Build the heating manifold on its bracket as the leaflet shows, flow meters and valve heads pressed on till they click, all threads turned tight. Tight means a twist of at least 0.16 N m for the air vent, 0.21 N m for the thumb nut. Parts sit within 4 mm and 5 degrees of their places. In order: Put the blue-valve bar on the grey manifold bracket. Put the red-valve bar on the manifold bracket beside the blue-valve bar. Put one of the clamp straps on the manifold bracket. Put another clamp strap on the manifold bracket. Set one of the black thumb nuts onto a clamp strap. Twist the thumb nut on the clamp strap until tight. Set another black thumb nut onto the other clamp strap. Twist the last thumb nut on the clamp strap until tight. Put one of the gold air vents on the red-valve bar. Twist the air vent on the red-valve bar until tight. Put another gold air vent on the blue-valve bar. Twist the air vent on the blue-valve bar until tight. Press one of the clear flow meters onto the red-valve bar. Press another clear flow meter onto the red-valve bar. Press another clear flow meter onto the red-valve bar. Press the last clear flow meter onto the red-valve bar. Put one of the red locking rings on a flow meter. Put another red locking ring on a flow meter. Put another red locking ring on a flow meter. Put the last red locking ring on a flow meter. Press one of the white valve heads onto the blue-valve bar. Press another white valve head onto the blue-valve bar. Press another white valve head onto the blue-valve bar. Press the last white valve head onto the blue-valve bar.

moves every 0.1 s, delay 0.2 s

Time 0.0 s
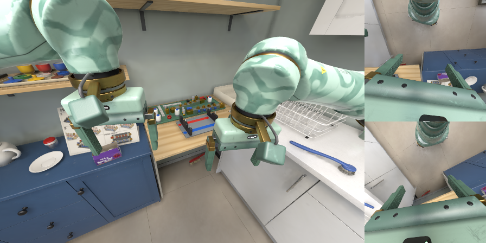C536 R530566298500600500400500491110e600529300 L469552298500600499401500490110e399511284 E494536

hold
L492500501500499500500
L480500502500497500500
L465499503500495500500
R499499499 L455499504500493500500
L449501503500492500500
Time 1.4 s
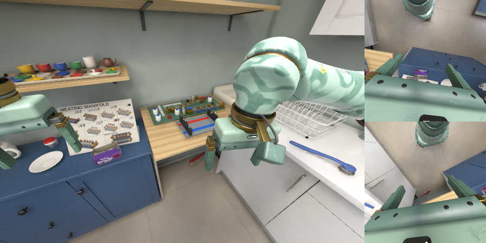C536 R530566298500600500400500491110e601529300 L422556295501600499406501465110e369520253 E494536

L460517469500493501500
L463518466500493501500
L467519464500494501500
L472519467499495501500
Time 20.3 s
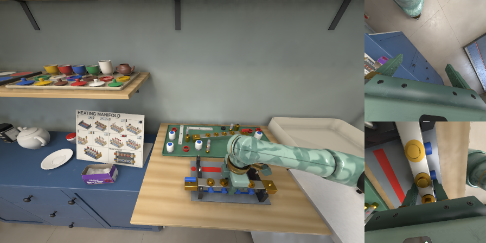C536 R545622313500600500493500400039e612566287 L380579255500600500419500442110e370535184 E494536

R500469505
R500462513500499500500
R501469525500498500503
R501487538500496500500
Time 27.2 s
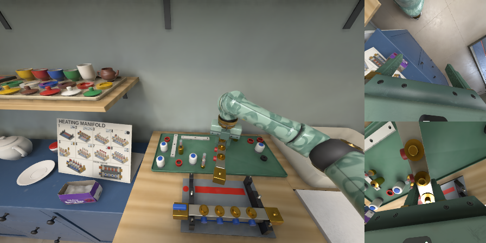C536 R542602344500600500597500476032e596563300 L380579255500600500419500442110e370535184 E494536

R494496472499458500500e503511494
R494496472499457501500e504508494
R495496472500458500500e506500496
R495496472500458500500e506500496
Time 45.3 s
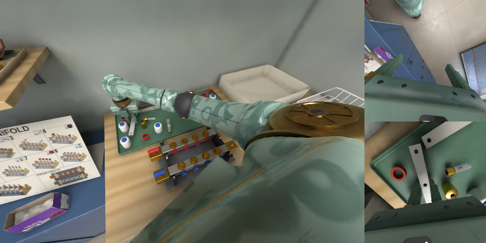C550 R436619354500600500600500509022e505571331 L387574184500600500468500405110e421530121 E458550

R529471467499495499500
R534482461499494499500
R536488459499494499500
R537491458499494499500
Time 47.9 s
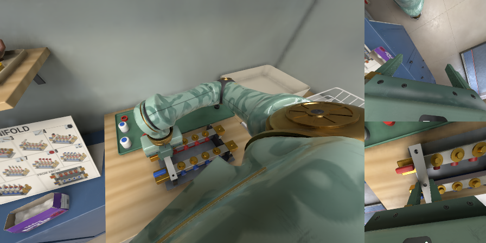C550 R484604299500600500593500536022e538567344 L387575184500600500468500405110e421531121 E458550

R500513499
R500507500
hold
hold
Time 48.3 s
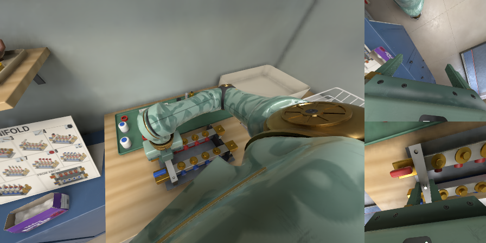C550 R484610299500600500593500536022e540573342 L387575184500600500468500405110e420531121 E458550

hold
R500500500500500500510
R500500500500500500507
hold
hold
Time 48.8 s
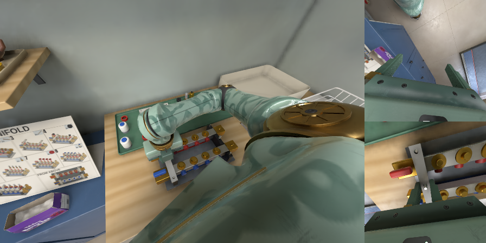C550 R484610299500600500593500536032e540573342 L387575184500600500468500405110e421531121 E458550

R500493500
R500481502500501500500e494486507
R497474512500506500500e497478510
R494475528500515499500e505475511
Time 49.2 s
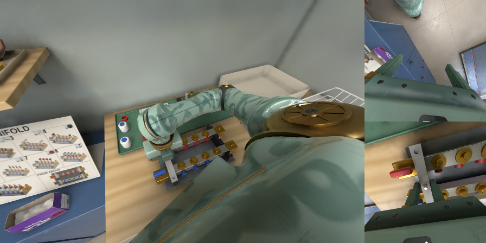C550 R484610299500600500593500536029e540572342 L387575184500600500468500405110e420531121 E458550

R491484541500522499500e513481508
R490497546500525500500e516493503
R489505550500527500500e515500500
R489509551501527500500
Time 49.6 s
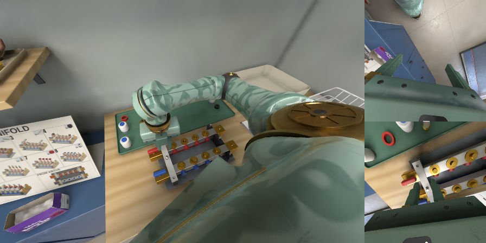C550 R482600309500600500598500518029e542563346 L387574184500600500468500405110e421530121 E458550

R489509551501527500500
R489509551501527500500
R488509551501527500500
R488509551502528500500
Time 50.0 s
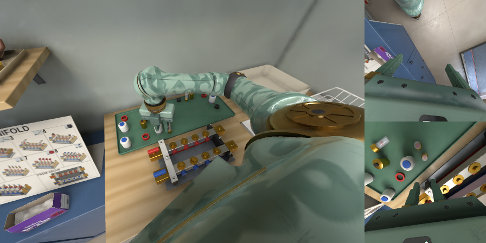C550 R477603330500600499598499480029e546563346 L387574184500600500468500405110e421531121 E458550

R488509550502527500500
R488509551502527500500e485504498
R488509550501527500500
R489509550501527500500
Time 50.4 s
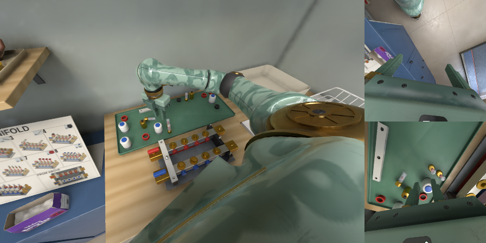C550 R473606352501600499582499443029e544563346 L387574184500600500468500405110e421531121 E458550

R489508550502527501500
R488508550502527500500
R490510540502521500500
R493514526502514500500
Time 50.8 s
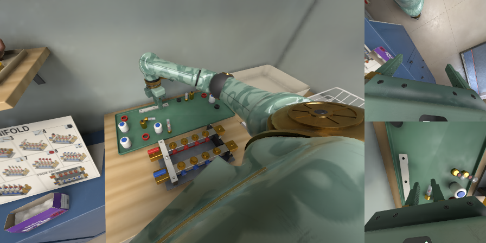C550 R468610373500600498554499416029e534563345 L387574184500600500468500405110e421531121 E458550

R497514512502507500500
R499508504
hold
hold
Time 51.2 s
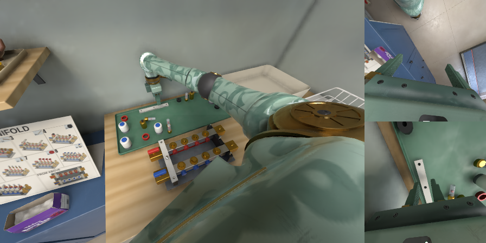C550 R465615385500600499534499406029e525562344 L387575184500600500468500405110e421531121 E458550

hold
hold
R494501497500500500497
R487502495
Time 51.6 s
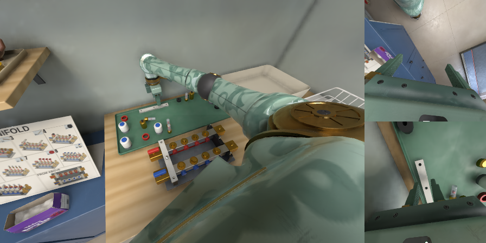C550 R465616385500600500534500406029e524563344 L387575184500600500468500405110e421531121 E458550

R483503494500500500497
R484505495
R488509496500500501497
R493512497
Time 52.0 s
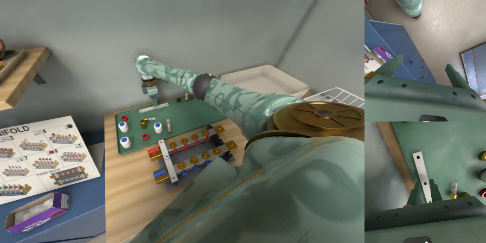C550 R460617384500600499533499406023e520563342 L387575184500600500468500405110e421530121 E458550

R498514498501500500497
R499514499
R498508497500500500497
R497503494
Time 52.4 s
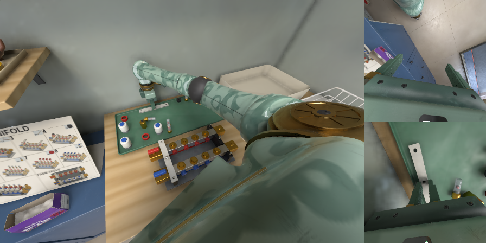C550 R457622382500600500534500406017e516564340 L387574184500600500468500405110e421530121 E458550

R497504492500500500497
R497502493
R499493495
R500482498499500500517
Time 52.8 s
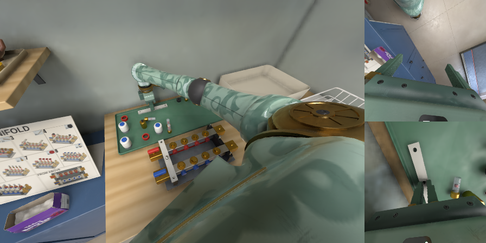C550 R456623380500600501534501406011e516565340 L387575184500600500468500405110e421531121 E458550

R501476500
R501478500
R500486500
hold
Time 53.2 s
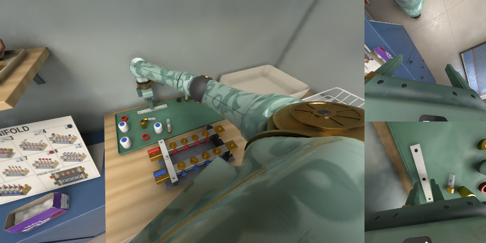C550 R456616379499600500534500406028e517563341 L387574184500600500468500405110e421531121 E458550

hold
hold
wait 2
R502510501500499500505
R503521503
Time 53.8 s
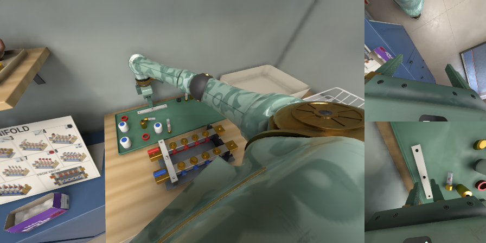C550 R456614380500600500534500406028e517562342 L387574184500600500468500405110e421531121 E458550

R503527502
R501523501
R500514500
hold
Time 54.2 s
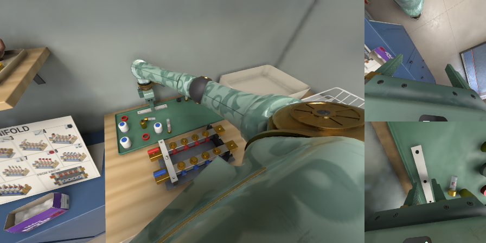C550 R456621380500600499534499406033e517565340 L387574184500600500468500405110e421531121 E458550

hold
R501500500500500500497
hold
R500499499500500500497
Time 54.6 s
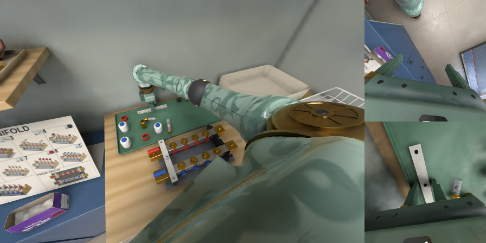C550 R456624381500600500534500406033e516566340 L387574184500600500468500405110e421530121 E458550

R500499499
R500499500500500500497
hold
R500499500500500500497
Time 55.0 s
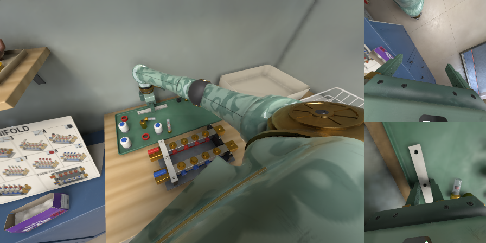C550 R456624380500600500534500406027e516566340 L387575184500600500468500405110e421530121 E458550

hold
R501500500500500500497
hold
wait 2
R500488499
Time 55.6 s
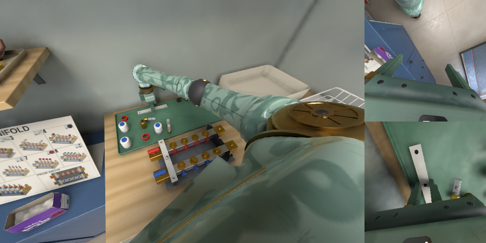C550 R456624381500600500534500406022e516566340 L387575184500600500468500405110e421531121 E458550

R501474498
R505461494
R509459489500500500500
R511465487
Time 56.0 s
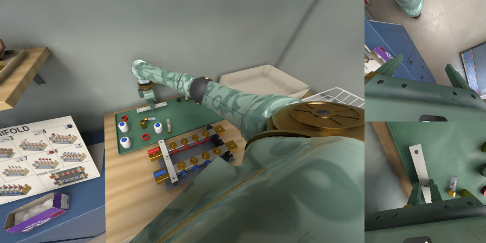C550 R457618380500600500534500406022e518564341 L387574184500600500468500405110e421530121 E458550

R511476487
R507487491
hold
hold
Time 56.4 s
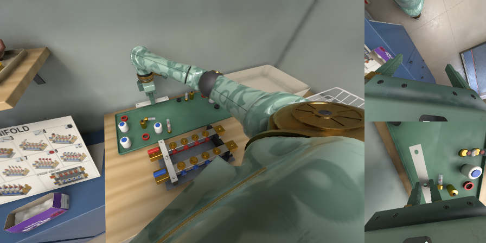C550 R461605375500600500535500406022e526561344 L387575184500600500468500405110e421531121 E458550

hold
hold
hold
R500499500
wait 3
B497499500
R500499500 B489494500
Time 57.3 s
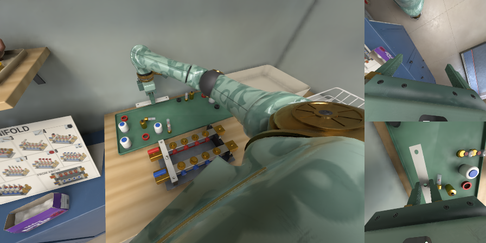C550 R461604375500600500535500406022e526560345 L387574184500600500468500405110e421531121 E458550

B478488500
B467482499
B459478499
B454475499
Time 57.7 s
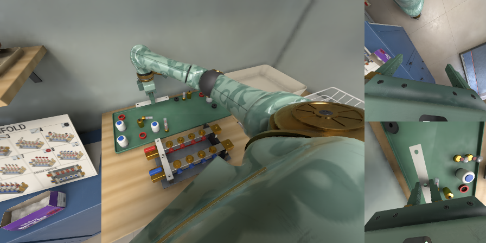C550 R461605374500600499535499406022e525560345 L387575184500600499468500405110e420530122 E458550

B454475500
B456476499
B461479499
B469483499
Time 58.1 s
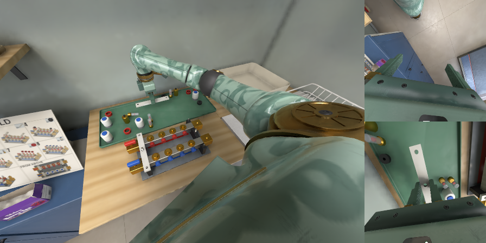C550 R461604375500600500535500406022e524560346 L387574184500600500468500405110e418531122 E458550

B481490500
B492496500
hold
hold
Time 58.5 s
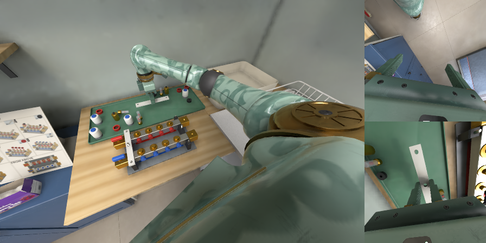C550 R461604375499600500535500406022e525561345 L387574184499600500468500405110e419531122 E458550

hold
hold
hold
hold
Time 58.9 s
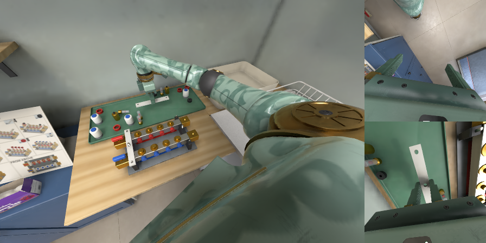C550 R461604375500600500535500406022e526560345 L387574184500600500468500405110e420531121 E458550

R510498489500512500500
R522495477501526500500
R532494467501536500500
R536494462500541500500
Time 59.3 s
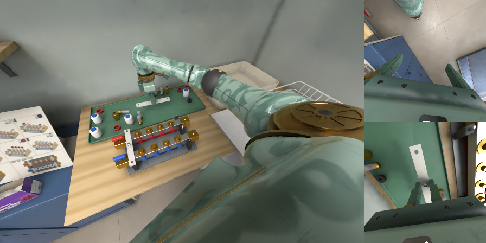C550 R464604372500600500524500403022e529560345 L387575184500600500468500405110e421530121 E458550

R538494460499544500500
R538493461499544500500
R538492460499545500500
R538492459499545500500
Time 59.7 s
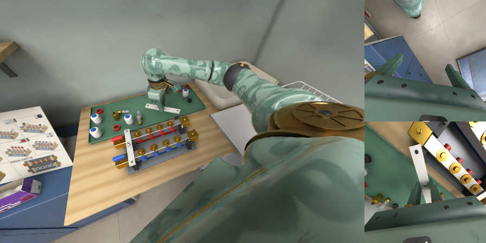C550 R477601357499600501466501406022e547557348 L387575184500600500468500405110e421531121 E458550

R537493460500544500500
R535495463500541499500
R525502473499530499500
R514509485499517500500
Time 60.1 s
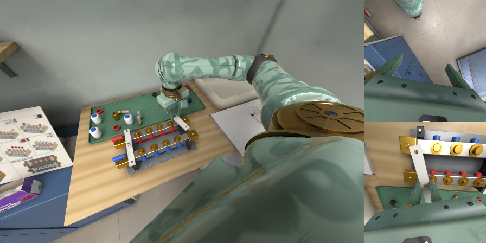C550 R492599340499600501417500444022e563549347 L387574184500600500468500405110e421531121 E458550

R506509494499507500500
hold
R501500499
hold
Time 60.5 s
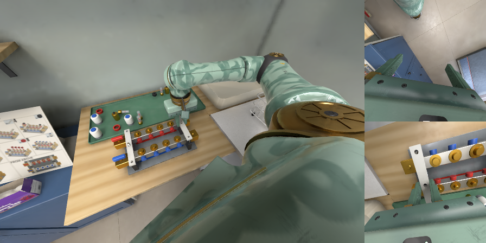C550 R498601335500600500407500463022e569548345 L387574184500600500468500405110e421531121 E458550

hold
R501501502499500501500
R502503503498499501500
R502504502498499501500
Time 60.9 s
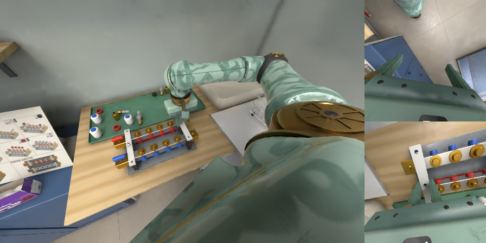C550 R498601334500600500407500463022e569548345 L387574184500600500468500405110e421531121 E458550

R501506500
R500511500
R500515500
R500515499
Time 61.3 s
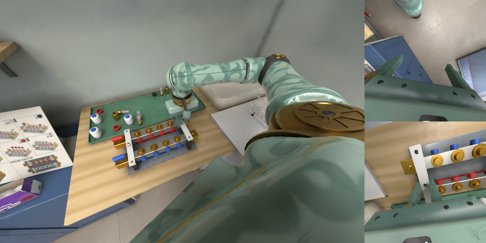C550 R498604335499600498407498463022e571549345 L387574184500600500468500405110e421531121 E458550

R501513499
R500507499
R500503500
hold
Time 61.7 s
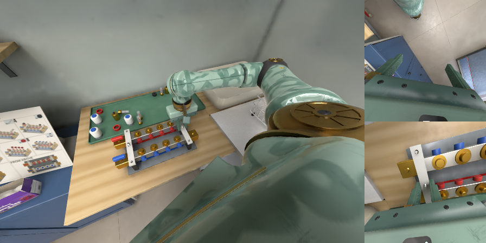C550 R498610335499600497407498463022e571551344 L387574184500600500468500405110e420531121 E458550

hold
R500500500500500500510
R500500500500500500508
hold
hold
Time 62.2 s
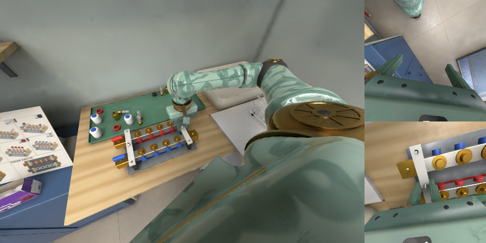C550 R498610335499600497407498463032e571552344 L387574184500600500468500405110e421531121 E458550

R500493501
R500481502500498500500
R502473510500489500500
R504474522500476500500
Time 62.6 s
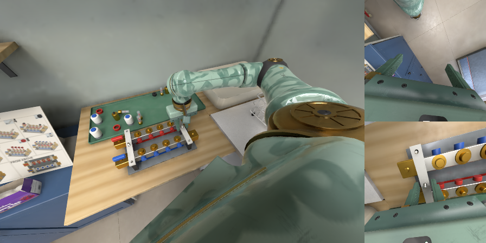C550 R498608336499600497407498463030e571551344 L387574184500600500468500405110e421531121 E458550

R506484532500466500504e505499498
R507496537500460500500
R508504539500458500500
R508506540500457500500
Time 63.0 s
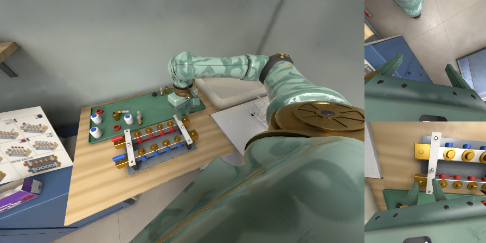C550 R500599345499600498427498432034e573548344 L387575184500600500468500405110e421531121 E458550

R508507539500457500504
R507507539500457501500
R507507538500458501500
R507507539500457501500
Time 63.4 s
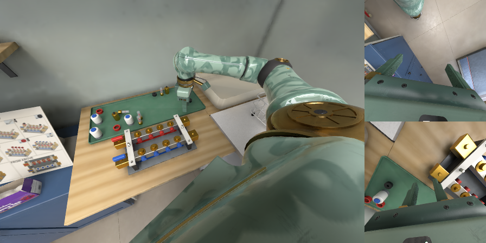C550 R504602362500600498480498402038e573551343 L387575184500600500468500405110e421531121 E458550

R507507540500457501505
R507506539501457501500
R507506539501457500500
R507506539501457500500
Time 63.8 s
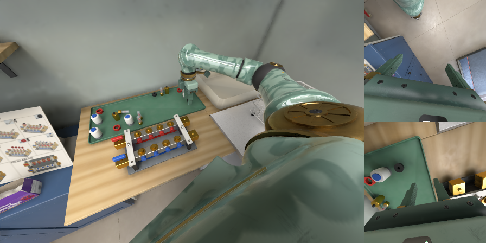C550 R507605378500600498540498408043e571555344 L387575184500600500468500405110e421531121 E458550

R506506537500460501503
R505505531500465501500
R503503522501475500500
R501501510
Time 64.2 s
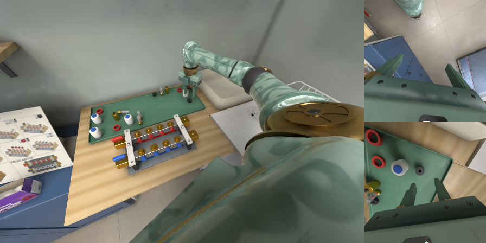C550 R510608394499600498584500446046e564558345 L387575184500600500468500405110e421531121 E458550

R500500503501497500500
hold
hold
hold
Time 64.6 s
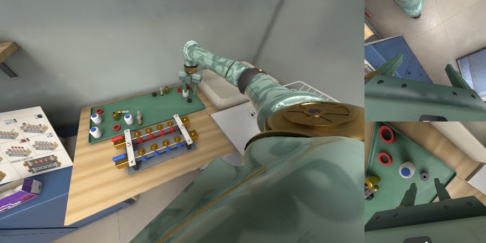C550 R511608398500600499592500460046e560559345 L387575184500600500468500405110e421531121 E458550

R500508499
R500518499501501500500
R500525499
R500526499
R500524499
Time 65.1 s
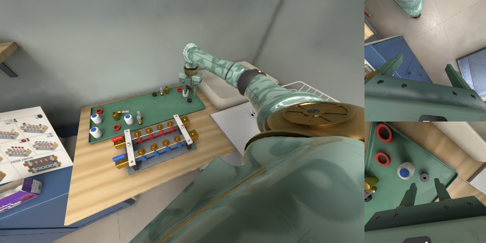C550 R511612398500600500591500459046e560561345 L387575184500600500468500405110e421531121 E458550

R500520499
R500511500500500500500
R501504500
hold
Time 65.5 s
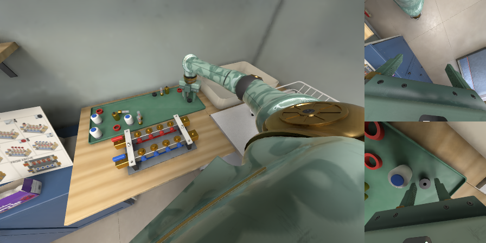C550 R510622398500600500591500459046e559565344 L387575184500600500468500405110e421531121 E458550

R500499500500500500496
R500499500
R500500500500500500496
hold
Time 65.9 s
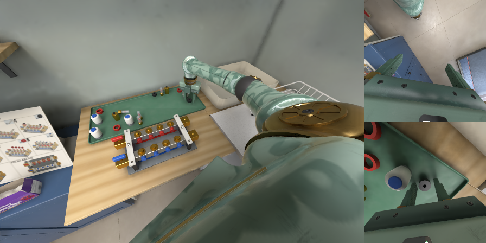C550 R511623398500600500591500459042e559565344 L387575184500600500468500405110e420531121 E458550

R500500499500500500496
R500499499
R500499500500500500496
hold
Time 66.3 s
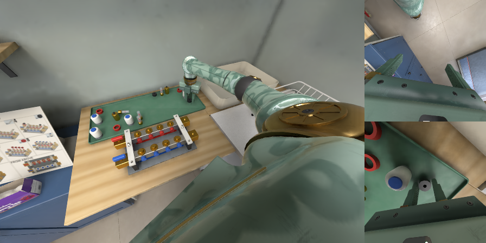C550 R510623398500600500591500459034e559566344 L387575184500600500468500405110e420531121 E458550

R500500500500500500496
hold
R500500500500500500496
hold
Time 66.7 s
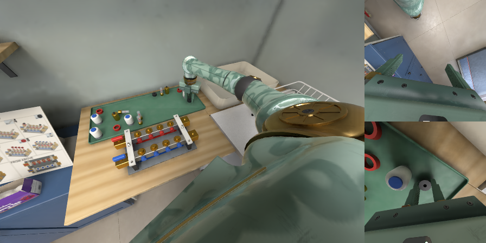C550 R510623398500600500591500459029e559565344 L387575184500600500468500405110e421531121 E458550

hold
R500489497500497500500
R499479491500491500500
R497477479500479500500
R494483467499466500500
R493486460498459500500
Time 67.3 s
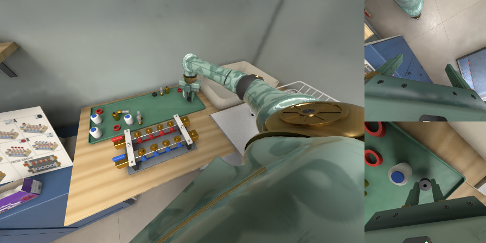C550 R510619396500600501593500464029e561564344 L387575184500600500468500405110e421531121 E458550

R492486459498458500500
R492486459498458500500
R492485459498457500500
R492485459498457500500
